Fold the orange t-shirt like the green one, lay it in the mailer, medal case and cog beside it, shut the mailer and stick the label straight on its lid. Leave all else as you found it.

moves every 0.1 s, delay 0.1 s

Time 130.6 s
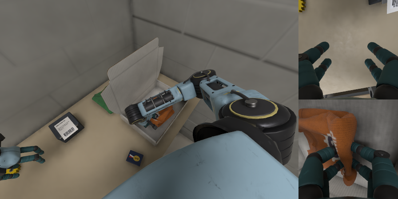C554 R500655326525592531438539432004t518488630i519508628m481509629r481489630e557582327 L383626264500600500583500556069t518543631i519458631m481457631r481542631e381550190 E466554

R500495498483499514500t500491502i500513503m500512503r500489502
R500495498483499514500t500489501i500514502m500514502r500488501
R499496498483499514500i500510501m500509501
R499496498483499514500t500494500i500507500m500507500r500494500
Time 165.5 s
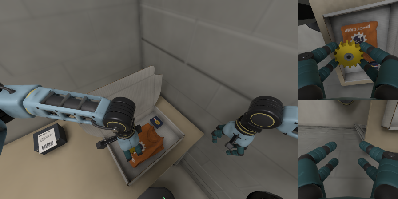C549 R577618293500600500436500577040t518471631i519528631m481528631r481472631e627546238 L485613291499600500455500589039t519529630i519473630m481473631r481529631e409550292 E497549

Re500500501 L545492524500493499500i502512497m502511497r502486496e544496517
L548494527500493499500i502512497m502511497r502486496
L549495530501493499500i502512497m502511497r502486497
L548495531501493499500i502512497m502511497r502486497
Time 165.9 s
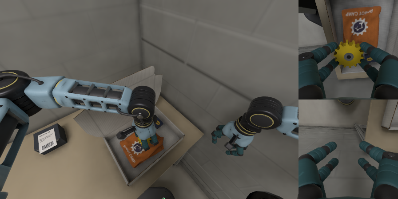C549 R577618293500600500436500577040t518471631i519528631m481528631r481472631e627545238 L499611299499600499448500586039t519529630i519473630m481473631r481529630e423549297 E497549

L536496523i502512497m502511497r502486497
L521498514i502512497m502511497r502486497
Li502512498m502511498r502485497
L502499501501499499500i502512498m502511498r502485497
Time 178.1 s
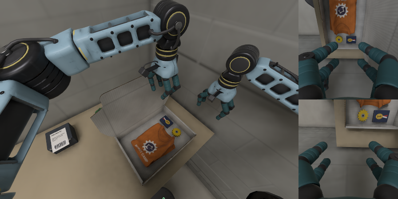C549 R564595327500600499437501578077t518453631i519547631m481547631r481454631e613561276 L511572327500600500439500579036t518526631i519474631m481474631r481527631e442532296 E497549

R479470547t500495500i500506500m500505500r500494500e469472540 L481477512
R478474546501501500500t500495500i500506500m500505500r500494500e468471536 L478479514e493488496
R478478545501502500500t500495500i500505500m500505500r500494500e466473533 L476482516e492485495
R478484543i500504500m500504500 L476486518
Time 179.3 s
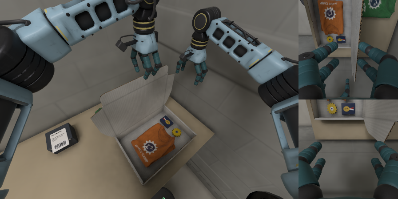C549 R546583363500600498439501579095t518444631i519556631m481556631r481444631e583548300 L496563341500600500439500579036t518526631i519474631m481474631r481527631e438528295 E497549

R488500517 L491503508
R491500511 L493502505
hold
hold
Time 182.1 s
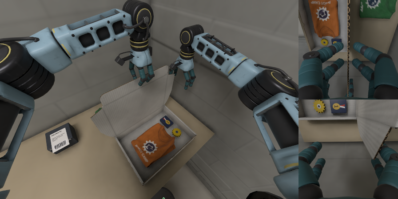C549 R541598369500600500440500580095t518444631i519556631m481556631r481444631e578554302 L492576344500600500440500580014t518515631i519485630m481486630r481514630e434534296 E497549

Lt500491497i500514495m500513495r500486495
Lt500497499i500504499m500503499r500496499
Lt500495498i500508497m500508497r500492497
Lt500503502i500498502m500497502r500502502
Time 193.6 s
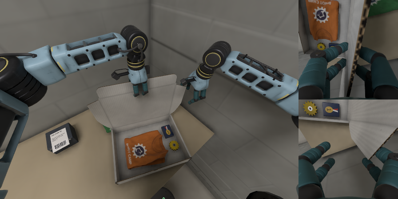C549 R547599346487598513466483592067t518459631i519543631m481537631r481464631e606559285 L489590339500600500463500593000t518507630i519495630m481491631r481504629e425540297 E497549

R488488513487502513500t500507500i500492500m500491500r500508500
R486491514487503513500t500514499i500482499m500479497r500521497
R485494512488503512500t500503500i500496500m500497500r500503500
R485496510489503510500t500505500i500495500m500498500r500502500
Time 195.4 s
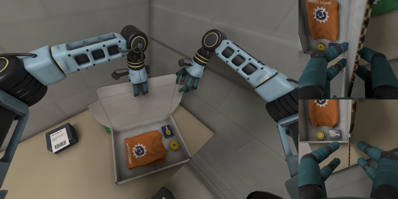C549 R539594353464593491473499596031t518477631i519524631m481525631r481476631e596560293 L489590339500600500463500593000t518507630i519495630m481491631r481504629e425540297 E497549

Ri500495500m500494500
R498500500t500505500i500495500m500494500r500506500
Rt500505500i500495500m500494500r500506500
Rt500505500i500495500m500494500r500506500
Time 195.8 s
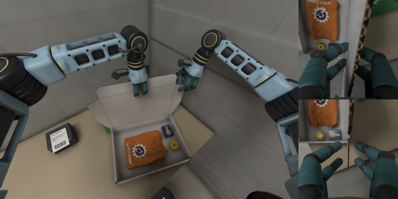C549 R539595353464593491473499596020t518483631i519519631m481519631r481483631e596560293 L489590339500600500463500593000t518507630i519495630m481491631r481504629e425540297 E497549

R499499499t500505500i500495500m500494500r500506500
Rt500505500i500495500m500494500r500506500
Rt500505500i500495500m500494500r500506500
Rt500505500i500495500m500494500r500506500
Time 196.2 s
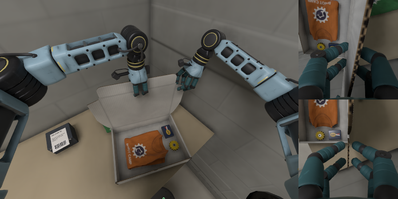C549 R539594353464593491473499596008t518489631i519513631m481512631r481489631e596560293 L489590339500600500463500593000t518507630i519495630m481491631r481504629e425540297 E497549

Rt500505500i500495500m500494500r500506500
Rt500505500i500495500m500494500r500505500
R499499499500503500500t500504500i500495500m500499500r500501500
R499500498500506500500t500505498i500493497m500492496r500509496
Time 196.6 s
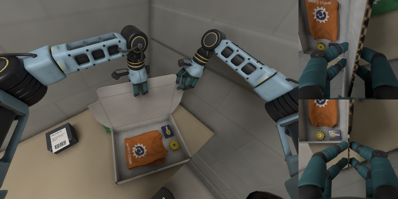C549 R539594353464593491473499596000t518493632i519509632m481509632r481492632e596560293 L489590339500600500463500593000t518507630i519495630m481491631r481504629e425540297 E497549

R499500497500508500500t500513492i500480488m500478487r500522487
R500500497500511500500t500522486i500469479m500466477r500533477
R500499496500513500500t500524485i500467476m500464474r500535474e509498494 Li500530479m500537472r500474483
R500499496500515500500r500534475
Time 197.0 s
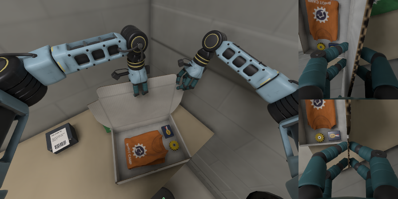C549 R539595352463593495483499599000t518494630i519507630m481508631r481495631e598560291 L489590339500600500463500593000t518507630i519495630m481492631r481504630e425540297 E497549

R500499495500518501500
R500499495500520501500
R500499494500522501500
R500499493500524500500
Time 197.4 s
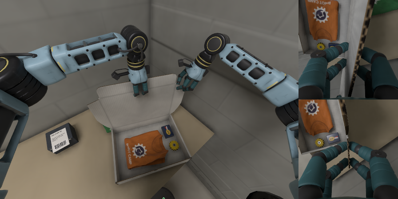C549 R539595351463593502502499600000t518494631i519506630m481508631r481496631e602560288 L489590339500600500463500593000t518508630i519495630m481492631r481504630e425540297 E497549

R499499493500525500500
R499499493500526500500
R499499493499525501500
R499499493499524501500
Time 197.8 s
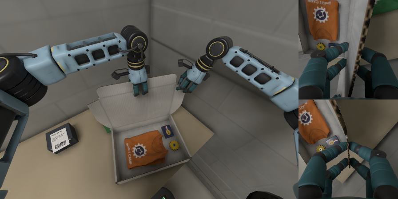C549 R539595349465593511527499596000t518494631i519506630m481508631r481496631e606560285 L489590339500600500463500593000t518508630i519495630m481492631r481504630e425540297 E497549

R499499493500522501500
R498499494500520500500i500469478r500532476
R498499495500518500500
R499499496500516500500
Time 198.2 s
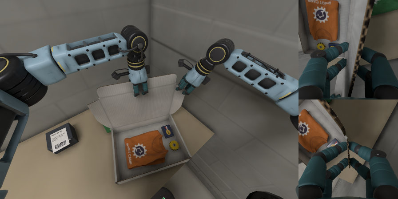C549 R538595348467593519547499588000t518494631i519506630m481508631r481496631e608560283 L489590339500600500463500593000t518508630i519495630m481492631r481504630e425540297 E497549

R499499497500513501500
R499499497500511501500
R500499498500508501500
hold
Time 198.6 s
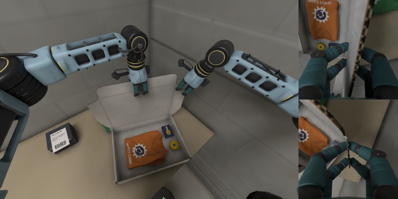C549 R538595347469592522557499582000t518494631i519506630m481508631r481496631e609560283 L489590339500600500463500593000t518508630i519495630m481492631r481504630e425540297 E497549

hold
hold
hold
R500499499499504500500 Li500529480m500537471r500475483
R500499498499507500500e500496501
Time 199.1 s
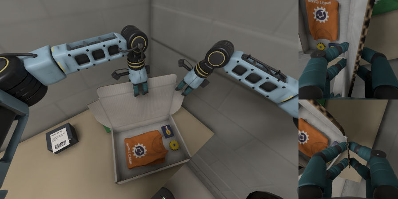C549 R538595347469592523558499581000t518494631i519506630m481508631r481496631e609560282 L489590339500600500463500593000t518508630i519495630m481492631r481504630e425540297 E497549

R499499497500510500500
R499499496500512500500
R498499496500514500500
R497499496500516500500
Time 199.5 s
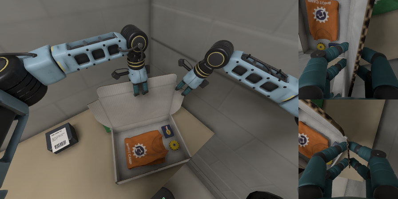C549 R537594346472593525565499576000t518494631i519506630m481508631r481496631e609559282 L489590339500600500463500593000t518508630i519495630m481492631r481504630e425540297 E497549

R496499495500519500500
R496499495500521500500
R495499494500523501500m500464473r500532477
R495499494500524501500
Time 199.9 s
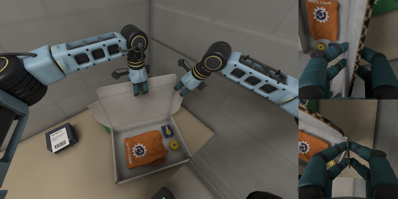C549 R536594345477593530578499562000t518494631i519506630m481508631r481496631e608559283 L489590339500600500463500593000t518508630i519495630m481492631r481504630e425540297 E497549

R494499495500524501500
R494499495500523500500
R494499496500522500500
R495499496500520500500
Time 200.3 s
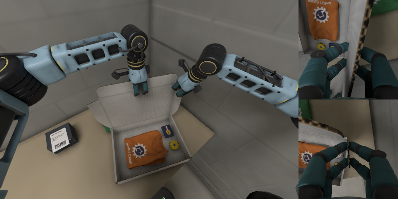C549 R535594344485592535591499541000t518494631i519506630m481508631r481496631e606559285 L489590339500600500463500593000t518508630i519495630m481492631r481504630e425540297 E497549

R495499497500518500500
R496499497500515500500
R496499497500513500500
R497499498500511500500
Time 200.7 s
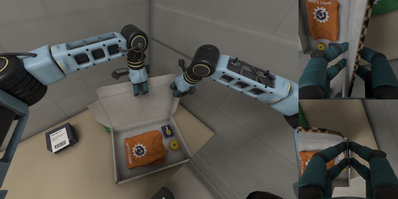C549 R534594343491592537597499524000t518494631i519506630m481508631r481496631e604559287 L489590339500600500463500593000t518508630i519495630m481492631r481504630e425540297 E497549

R498499498
hold
hold
hold
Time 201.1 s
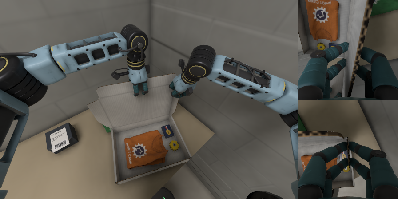C549 R533594343494592538599499517000t518494631i519506630m481508631r481496631e603559288 L489590339500600500463500593000t518508630i519495630m481492631r481504630e425540297 E497549

Lt501477486m500537470r500475484
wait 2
R501499499500496500500
R502499499500491500500e505496496
R504499500500485500500
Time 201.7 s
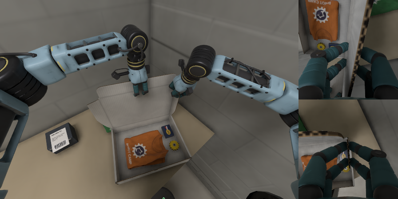C549 R533594343493592538598499520000t518494631i519506630m481508631r481496631e603559288 L489590339500600500463500593000t518508630i519495630m481492630r481504630e425540297 E497549

R505499500500480500500
R505499501500479500500t501523485i500470479m500463472r500531478
R504499500500481500500
R502499500500487500500
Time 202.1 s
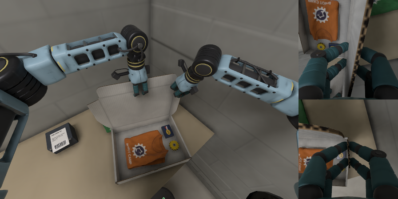C549 R534594344486592535592499539000t519494630i519506630m481508631r481495631e606558285 L489590339500600500463500593000t518508630i519495630m481492630r481504630e425540297 E497549

hold
hold
hold
hold
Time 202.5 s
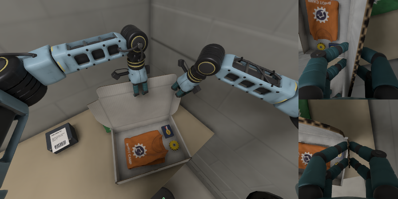C549 R535594344484592534589499545000t519494630i519507630m481508631r481495631e607559284 L489590339500600500463500593000t518508630i519495630m481492630r481504630e425540297 E497549

hold
R499499502500498500500 L498502500500497500500
R498498505500497500500 L498501500500496500500
R497498510500494500500 L498501501500494500500
R497498513500493500500 L498500501500493500500i500528481r500475485
R496498517500491500500 L498499502500492500500
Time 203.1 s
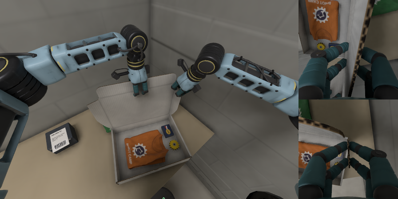C549 R534594346482593533587499549000t519494630i519506630m481508631r481495631e606559285 L489590339500600500461500592000t518508630i519495630m481492630r481504630e425540297 E497549

R495498520500489501500 L498499502501491500500
R494498522501488501500 L498499502501490500500
R492498524501487501500 L498499502501489500500
R492498524501487500500 L498499502500490500500t500477486m500537469r500474483
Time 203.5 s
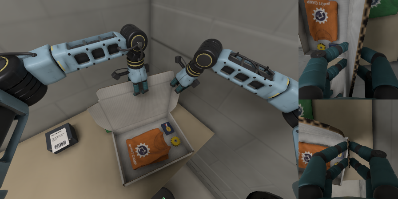C549 R533594352478593530581500559000t519494630i519506630m481508631r481495631e602559288 L488590340500600500453499588000t519508630i519495630m481493630r481505630e425540296 E497549

R491498523501487500500 L498499502500490500500
R491498521501488500500 L498500502500491500500
R492498518501490500500 L498500502500492500500
R493498514501492500500 L499500501500494500500i500529480m500535471r500472482
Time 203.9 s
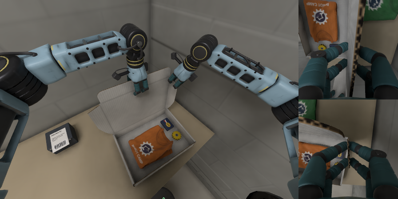C549 R531594359474593527572500569000t519494630i519506630m481508631r481495631e597559292 L488590341499600500444499583000t518507630i519495630m481494630r481506631e426540296 E497549

R494498511501493500500 L499500500500495500500
R496498507
hold
Lr500471481
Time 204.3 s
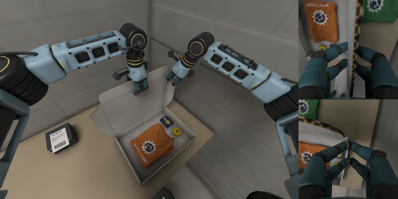C549 R529594363473593525567499575000t519494630i519506630m481508631r481495631e595559294 L488590342499600500440499580000t518507630i519495630m481494630r481507631e426540296 E497549

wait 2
Rt500523486i500469478m500463471
Lt500483491i500523486m500528481r500477487
Lt500494497i500508496m500510495r500492496
Lt500501500i500499500m500499500r500501500
Lt500503500i500497500m500497500r500503500
Lt500505500i500495500m500495500r500505500
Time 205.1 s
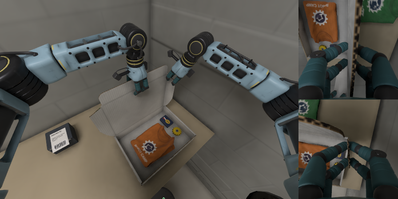C549 R529594363473593526566499575000t519494630i519506630m481508631r481495631e595559294 L488590342499600500440499580001t518510630i519493630m481492630r481509631e426540296 E497549

Lt500515500i500483500m500485500r500516499
Lt500516501m500486501r500516500
L499499499t500509501i500488501r500511500
Li500495500r500504500
